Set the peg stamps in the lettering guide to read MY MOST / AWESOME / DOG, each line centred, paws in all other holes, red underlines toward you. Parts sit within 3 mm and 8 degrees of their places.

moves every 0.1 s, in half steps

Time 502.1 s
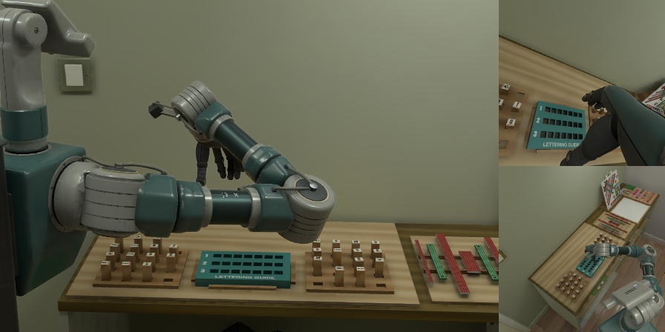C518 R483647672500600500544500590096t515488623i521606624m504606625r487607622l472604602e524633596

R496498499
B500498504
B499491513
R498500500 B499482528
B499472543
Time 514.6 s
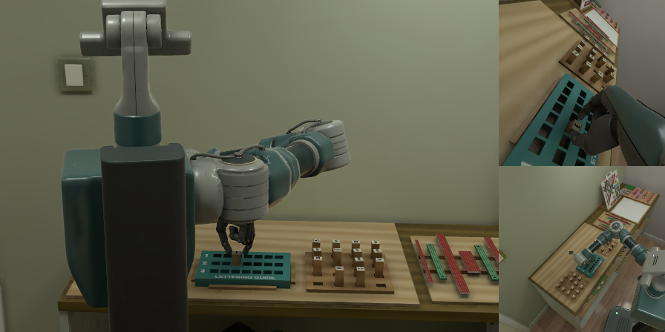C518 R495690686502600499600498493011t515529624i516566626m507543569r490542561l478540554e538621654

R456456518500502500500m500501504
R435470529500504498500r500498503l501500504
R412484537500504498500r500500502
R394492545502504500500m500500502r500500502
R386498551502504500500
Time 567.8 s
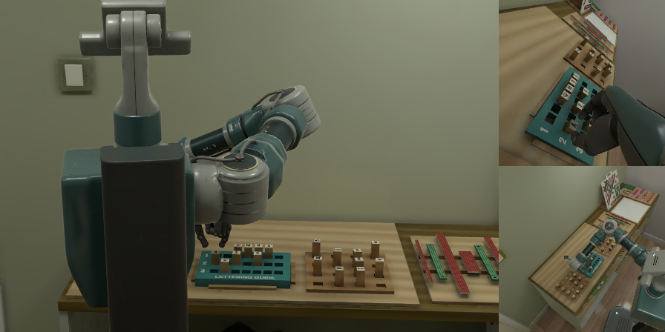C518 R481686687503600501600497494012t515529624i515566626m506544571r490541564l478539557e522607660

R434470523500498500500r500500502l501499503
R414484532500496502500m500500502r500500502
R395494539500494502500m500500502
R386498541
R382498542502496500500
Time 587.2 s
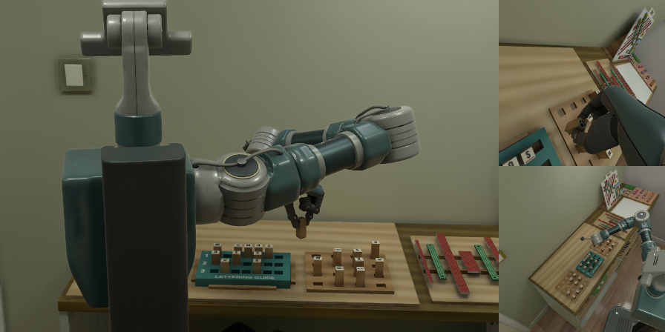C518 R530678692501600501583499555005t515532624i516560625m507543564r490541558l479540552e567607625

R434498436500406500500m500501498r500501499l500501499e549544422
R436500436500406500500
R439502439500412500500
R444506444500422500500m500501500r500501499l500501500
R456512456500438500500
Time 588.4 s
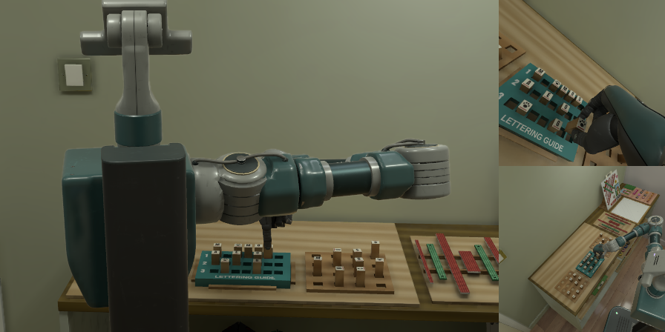C518 R512682674501600500507500600006t515532624i516560625m507545563r490542556l478542551e577618603

R500514498498502500500
R500528498496504501500
R499538498
R497542497
R499538498
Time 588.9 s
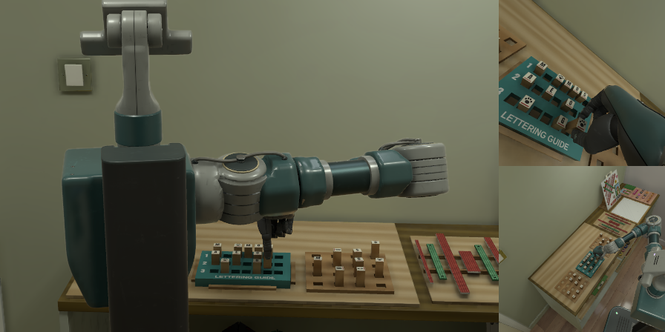C518 R512689674500600498509502600006t515532624i516560625m507545563r490542556l478542551e577618606

R499532498
R499526498
R497522497
R499514498
hold
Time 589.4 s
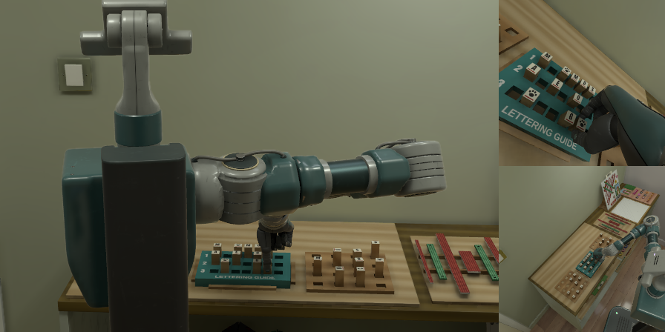C518 R512695674500600498509502600006t515532624i516560625m507545563r490542556l478542551e576619608

hold
hold
R498500500t501510497i501491497
R498502500t500503499i500497499
Rt500499500i500501500
Rt500499500i500501500
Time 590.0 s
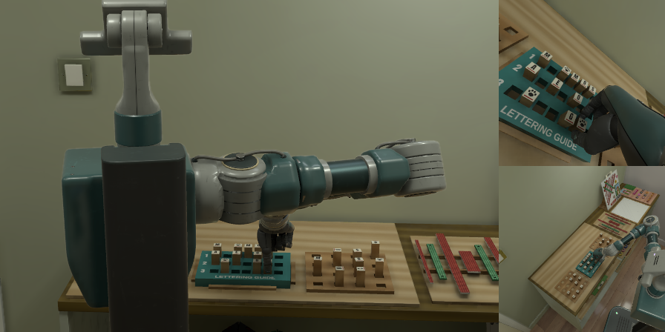C518 R512696675500600499509501600008t515530624i515562625m507545563r490542556l478542551e576619608

Rt500498500i500502500
Rt500498500i500502500
R499500498
R499488498i500502500m500500502r500499502l500499501
R499466498m500498506r500497503l500500503
R506448500m500499504r500499506l500499503
R519444499i499501500m499499507r500499504l501498506
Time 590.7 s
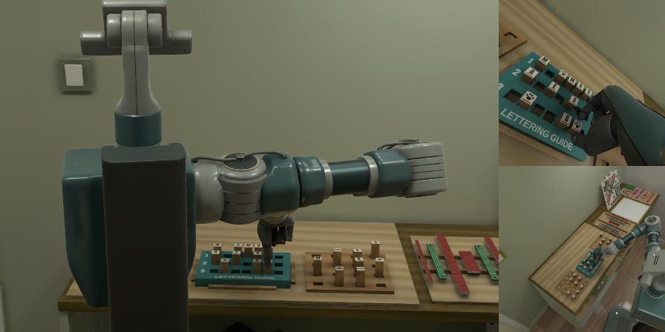C518 R513691675500600499509501600011t515529624i516565625m507544567r490540560l478541554e577618606

R541454500502502500500t500499500r500500503
R566468500m500500505r500500502l500500503
R591484500500504500500m500500502r500500502l500500502
R609492501500504498500m500500502r500500502
R619498501502504499500r500500502
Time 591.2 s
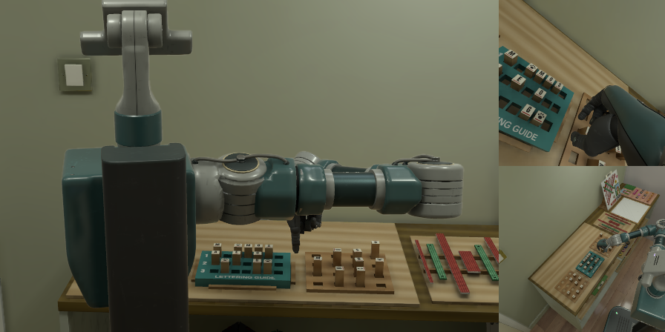C518 R531684675500600499511501599012t515528624i515566625m506543573r490540564l478539559e580622587

R623500502r500500502e502518420
R623500502502504500500e498518434
R621498502e497514448
R615502502502504499500e497506464
R603508501e497504479
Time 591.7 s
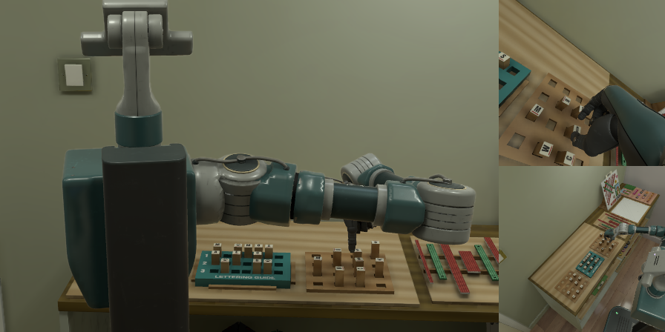C518 R561684676499600500514500599012t515528624i515566625m506543574r490540566l478539559e580626572

R581516500500504498500e499502489
R556524500e500502494
R531524500
R513514499
hold
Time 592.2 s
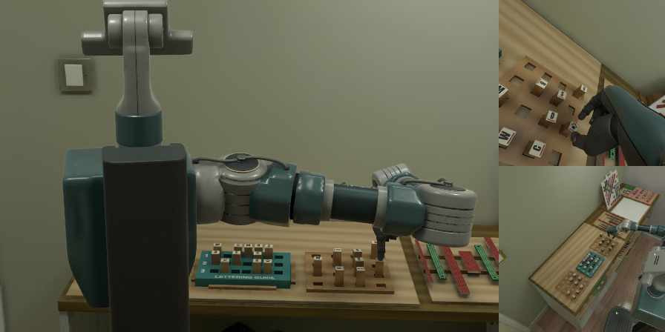C518 R575689676500600500516500599012t515528624i515566625m506543574r490540566l478539559e580626571

hold
hold
R498498500
hold
R498498501
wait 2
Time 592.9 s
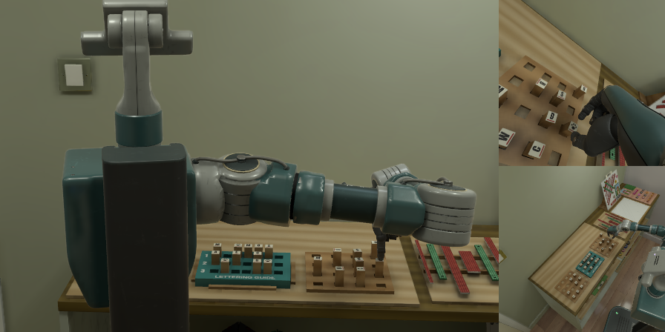C518 R575689676500600500516500599012t515528624i515566625m506543574r490540566l478539559e580626571

hold
R496516499
R496532499502498500500t500502500i500498500
R497538497t500504500i500495500
R499530498
R499516498t500504500i500495500
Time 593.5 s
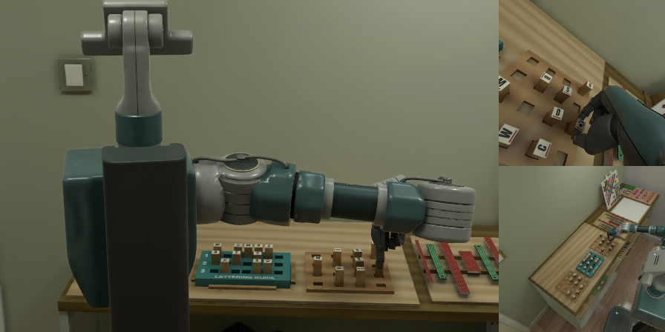C518 R574695676500600501515499599007t515531624i515562626m506543574r490540566l478539559e580625572

Rt500501500i500499500
Rt501504499i501495498
Rt501509497i502490496m500500497r500500497l501500498
Rt501513496i502486495
R498488500m500500497r500500497l501500497
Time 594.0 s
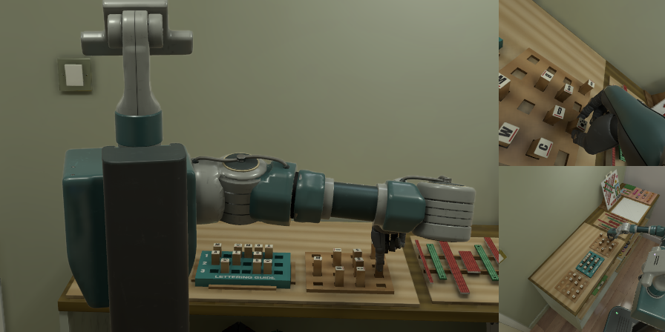C518 R575696676500600501515499599005t515532624i516560625m506543572r490540564l479539558e580625572

R498470500i502488496m500500497r500500497
R494448499t502513496m500500497r500500497l500500498e499506489
R488428497m500500497r500500497l500500498e498508485
R474424497500498500500e498508491
R455436499m500500497r500501497l500501498
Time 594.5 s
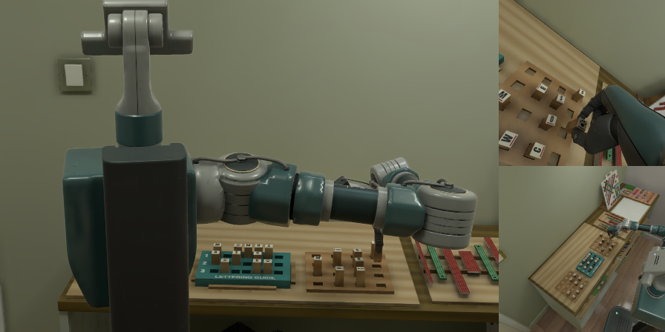C518 R573683676500600502515499599005t515532624i516560625m507544568r490540560l479540554e580626570

R431460497498496500500
R406480497498496500500m500500497l500501498
R388494494500494500500m500500497r500501498l500501498e502498525
R376500493
R374500493500496500500
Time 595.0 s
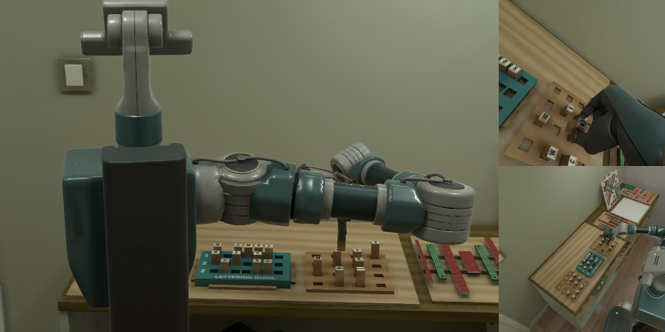C518 R550678675500600501511499599005t515532624i516560625m507544563r490541557l478541551e580625574

R371500494498496500500m500501499r499502499
R380502494500494500500
R392506495
R415514493500496502500
R439520495
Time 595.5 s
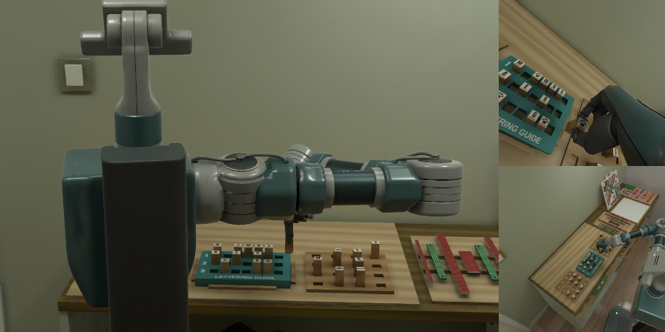C518 R522679674501600501508499600005t515532624i516560625m507545562r490543556l478541551e580620592

R464520495
hold
hold
R499498498
hold
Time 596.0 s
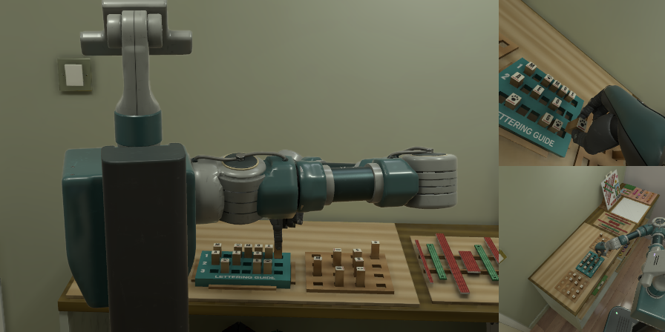C518 R518682674500600501507499600005t515532624i516560625m507545562r490543556l478541551e579620596

R498500500
R499514498499500498500
R499528496499502498500
R499538496
R500540498
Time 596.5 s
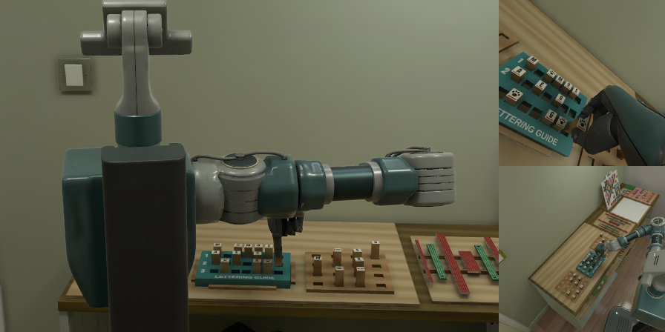C518 R518688674501600500508500600005t515532624i516560625m507545562r490543556l478541551e579620598

R499538498
R499532498
R499526498
R499524498
R499514498
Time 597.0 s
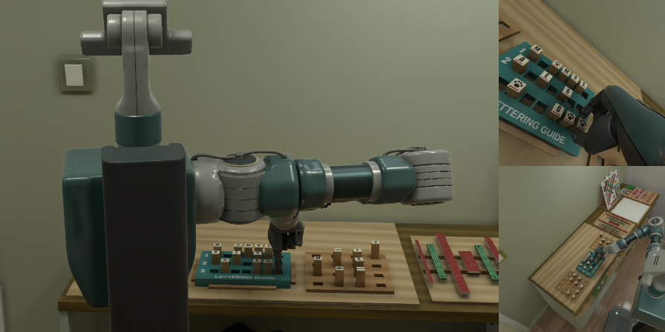C518 R518695674501600500508500600005t515532624i516560625m507545562r490543556l478541551e578620601

hold
hold
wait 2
R498500500t501507498i501494498
R498502500t500499500i500499500
Ri500501500
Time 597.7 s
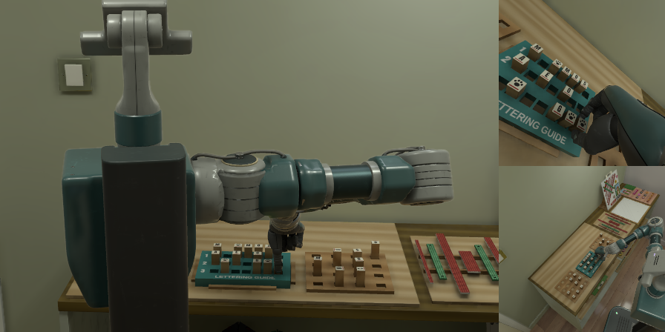C518 R518696674501600500508500600007t515531624i516561625m507545562r490543556l478541551e578620601

Rt500498500i500501500
Rt500498500i500502500
Ri500502500
hold
Rt500499500i499503500m500499505r500498504l500499502
Rt500499500m500499506r500499504l501498505
R499500498m500500506r500498507l500499504
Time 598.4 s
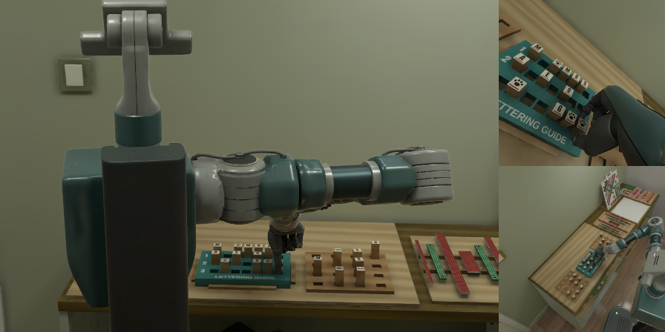C518 R518696674501600500508500600012t515528624i515566625m507543567r490541560l478540554e578620601

R499500496t500499500i500501500m500500504
Rr500500503l500500502
Rm500500502r500500502
Rm499500502r500500502
Rr500500502l501500502
R498486500m500500502r500500502
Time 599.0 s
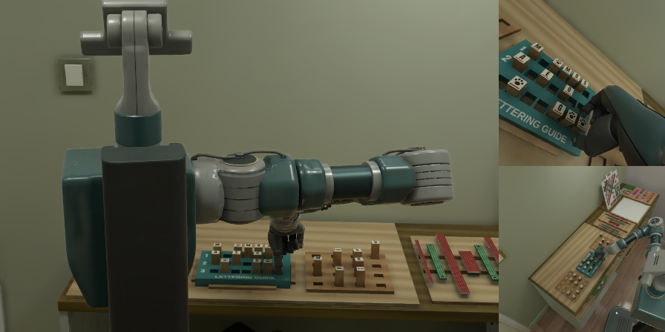C518 R518696674501600500508500600013t515528624i515567625m506543572r490541565l478540558e578620601

R498464500m500500502
R506448500m500500502l500500501
R525446500500498498500m500500502l500499501
R551454501500494500500e509510432
R580468504500492500500e512518414
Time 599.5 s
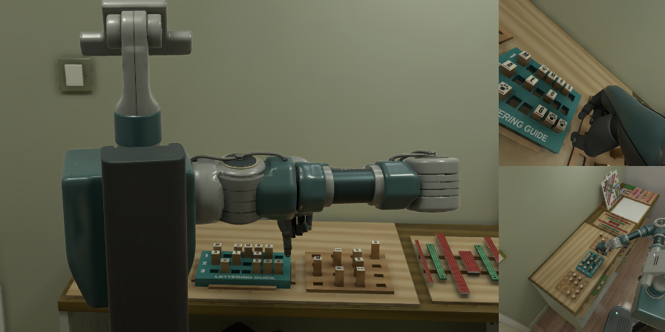C518 R525685674501600500505500600012t515527624i515567625m506543574r490540566l478539560e580620593

R608484505501490502500e508520405
R630494508502488500500e502520412
R634502507502488500500
R622506506502488500500
R598516504500490500500
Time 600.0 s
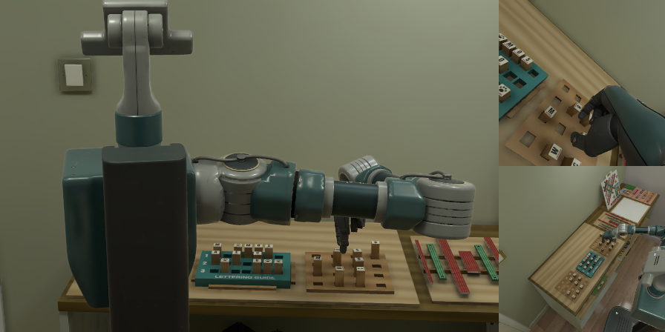C518 R556685676499600501496499600012t515527624i515567625m506543574r490540566l478539560e580624574

R569526503500492498500
R539524502
R516514500
hold
hold
hold
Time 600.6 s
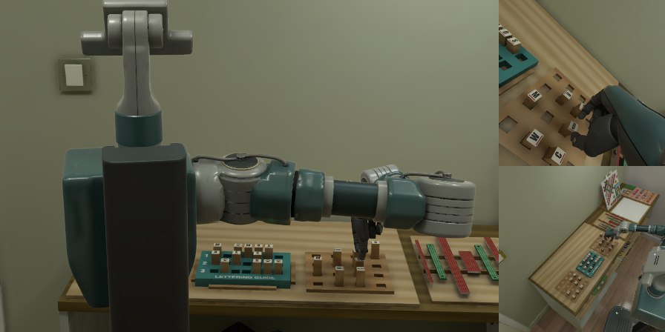C518 R563689677500600501493499600012t515527624i515567625m506543574r490540566l478539560e580623573

hold
hold
R496500499
R494500499
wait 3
R499514498e500508502
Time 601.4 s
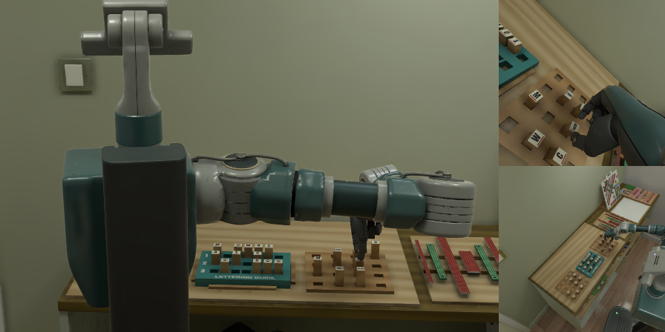C518 R563689677500600501493499600012t515527624i515567625m506543574r490540566l478539560e580623573

R499530498t501501500i500498500
R498536500500498500500t500503500i500496500
R498528500
R499516498t500503500i500496500
Rt500503500i500496500
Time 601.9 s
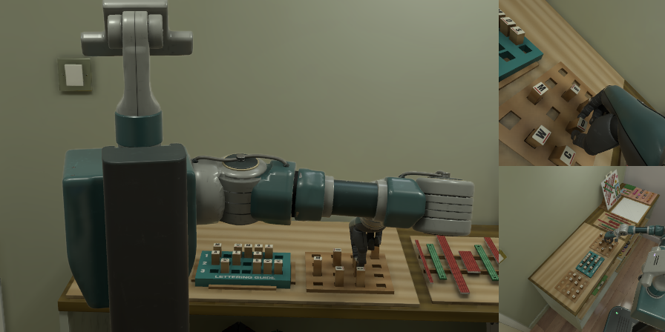C518 R563696676500600501492499600007t515531624i515563625m506543574r490540566l478539560e581624575

Ri500496500
Rt500499500i500499500
Rt501505499i501494498m500500499r500500499l501500499
R498490500t501510497i502489496m500500497r500500497l501500497
R498472500t501514496i502487496
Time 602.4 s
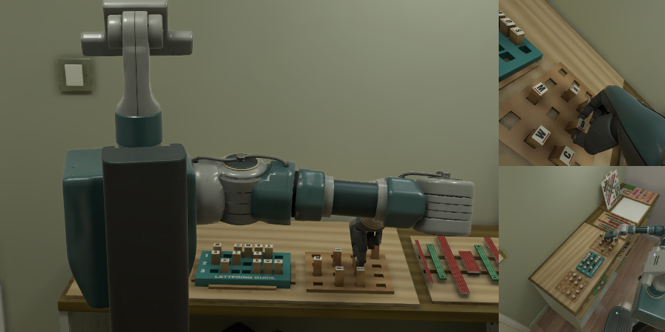C518 R563695677500600501492499600005t515531624i516560625m506543573r490540565l479539558e581624575

R494448499500502500500i502489496m500500497r500500497l501500497
R488428497t501514496i502488496m500500497r500500497l501501497
R474424497500502500500m500500497e499508489
R455436499500504500500m500500497r500500497l500500498
R430458499500506500500m500500497r500500497l500500498
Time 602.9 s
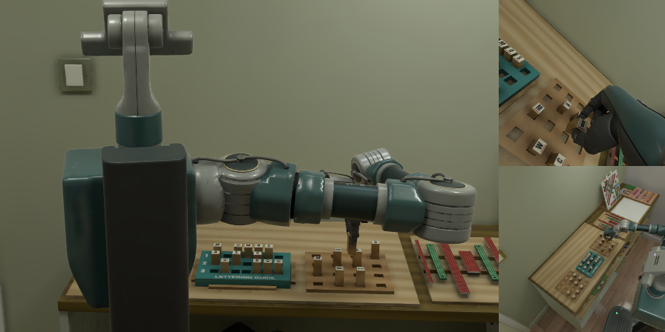C518 R557679676500600501495499600005t515532624i516560625m507544568r490540560l479539554e580625572

R406482497498506500500
R387494496500506500500t502513496m500500497r500501497l500501498
R377500496500506500500
R373500495500506500500m500500497l500501499
R373500497500506500500
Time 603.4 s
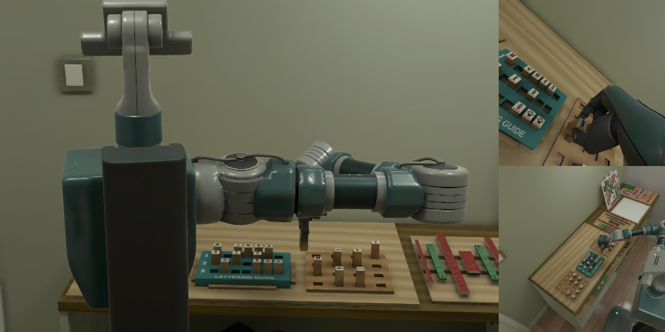C518 R529678676501600501500499600005t515532624i516560625m507544564r490541557l479541552e581621584

R373500495500506500500m500501498r500501499l500501499
R373500495500506500500
R380502494500506500500
R392506495500506500500r499501499
R417512495500506500500
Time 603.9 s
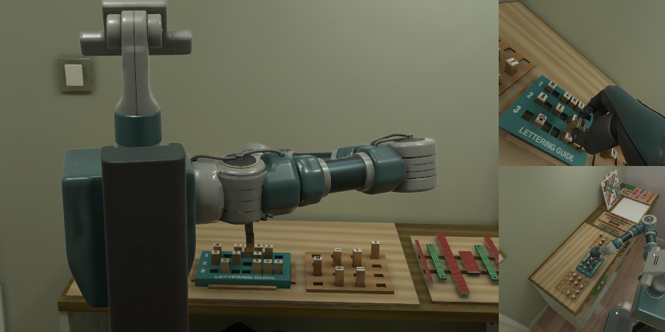C518 R500679675501600501506499600005t515532624i516560625m507545563r490542556l478541551e574618613

R439520495
R464518495
R484510496
R496502499
hold
R499500498
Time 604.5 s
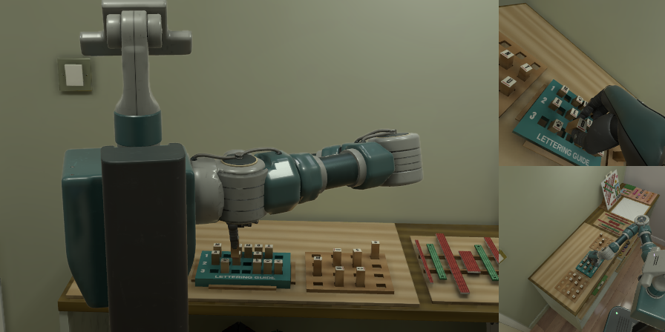C518 R494682675501600501507499600005t515532624i516560625m507545563r490542556l478541551e569619623

hold
hold
R499498498500502500500
R501498496
hold
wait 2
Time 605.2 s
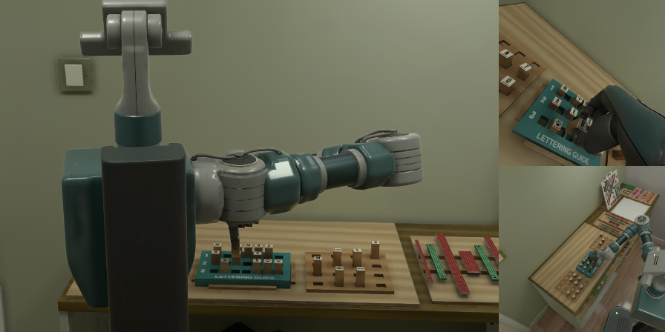C518 R494682675501600501507499600005t515532624i516560625m507545563r490542556l478541551e569619623

R498514500498500500500
R498530500
R498542500498502500500
R499542498e492492515
R499538498500500500500e493488513
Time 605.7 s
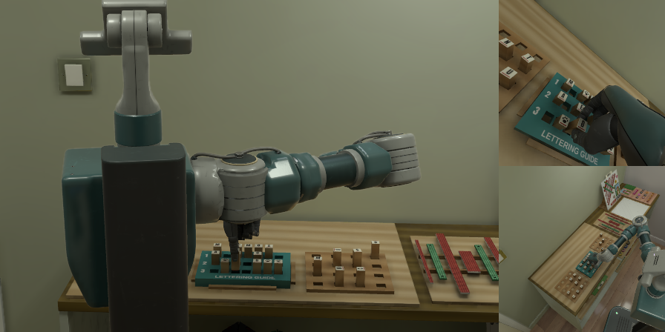C518 R494690675501600500508500600005t515532624i516560625m507545563r490542556l478541551e568620625

R499530498
R499526498
R499522498
R499514498
hold
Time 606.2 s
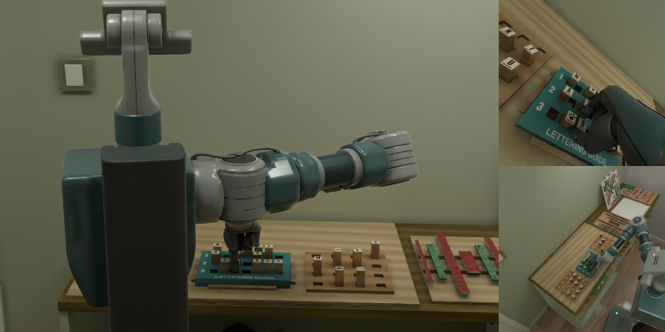C518 R494696675501600500508500600005t515532624i516560625m507545563r490542556l478541551e567620627

hold
hold
R499500498t501507498i500494498
R498502500t500499500i500499500
Ri500501500
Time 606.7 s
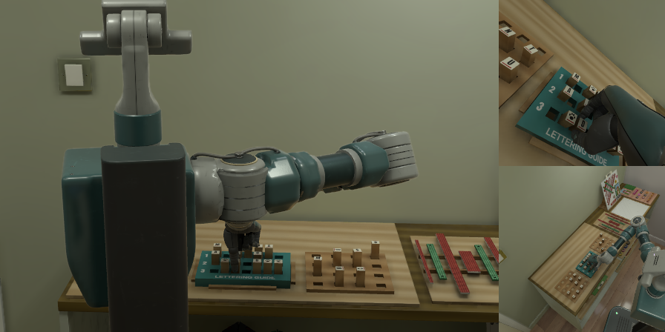C518 R494696675501600500508500600007t515531624i516561625m507545563r490542556l478541551e567620627

Rt500498500i500501500
R499502498t500498500i500502500
Ri500502500
hold
R499486498i500502500m500500502r500498503l500499501
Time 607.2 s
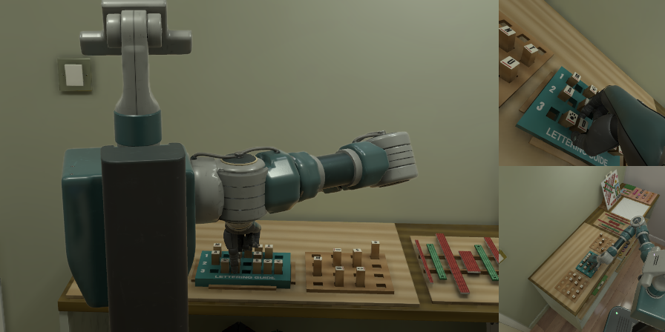C518 R494696675501600500508500600010t515529624i516563625m507545563r490542556l478541551e566620627

R499464498
R490446499i499502500m500499507r500499506l501498505
R473442501500498500500m500499504r500499504l501499504
R447454505500496500500m500498505
R421470509500492500500t500499500m500499504r500500502l500500502
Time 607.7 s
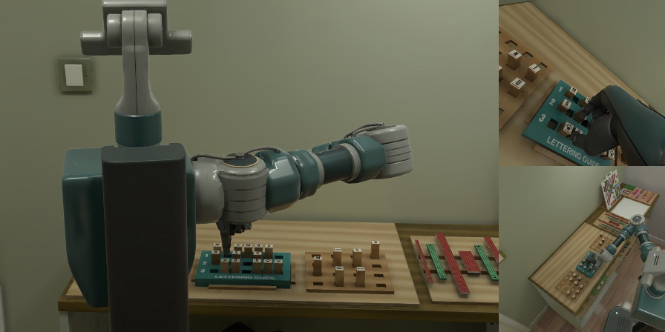C518 R488685676501600500506500600011t515528624i515566625m507543569r490540562l479540555e565617629

R394484512500490500500r500500502e426486587
R373494513500490500500r500500502l500500502e398490600
R360498514502490499500m499501502r500500502e384490600
R358500513502490500500r500500502l501500502
R359498512502488500500
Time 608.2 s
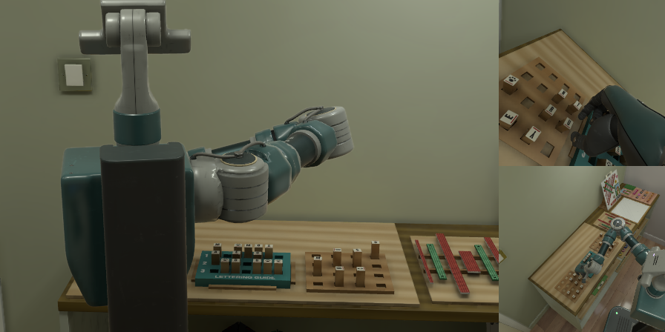C518 R455684681501600500497500600012t515528624i515566625m506543573r490540565l479539558e539614653

R359500512502488500500m500501502r500500501
R367502512502490500500l500500501
R382508511502492500500
R407516509502492500500
R433526506
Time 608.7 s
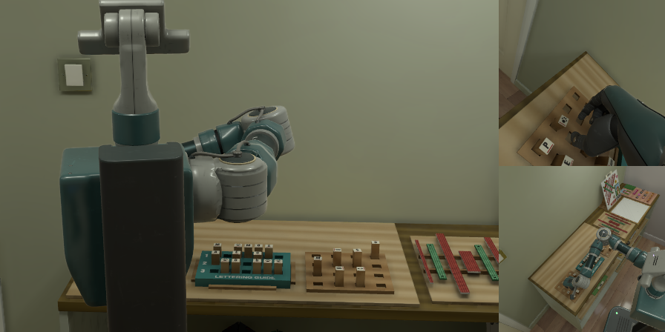C518 R427686684502600501489499599012t515528624i515566625m506544574r490540566l479539559e511617663

R460524502
R482514499500498502500
hold
hold
hold
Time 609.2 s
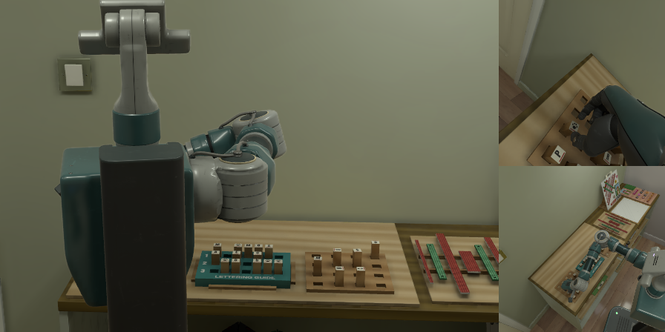C518 R423689684501600501488499599012t515528624i515566625m506544574r490540566l479539559e506620664

R500514498
R500530500502500500500t500502500i500497500
R500536500t500504500i500495500
R500530498
R499518498t500503500i500495500
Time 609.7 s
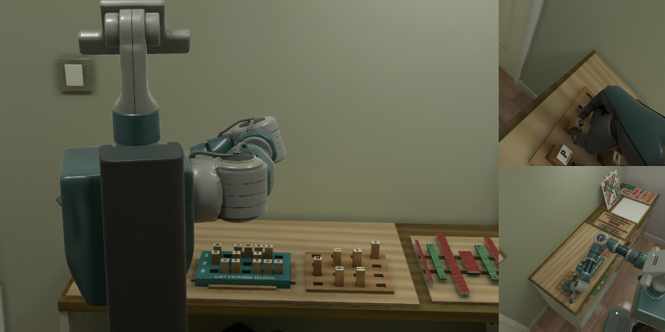C518 R424695685500600502488498599007t515531624i515562626m506544575r490540566l479539559e506623664

R499506498t500498500
Rt501504499i501495498m500500499
Rt501510497i501490496m500500497r500500497l500500498
Rt502515496i502488496l501500497
R499490498m500500497r500500497
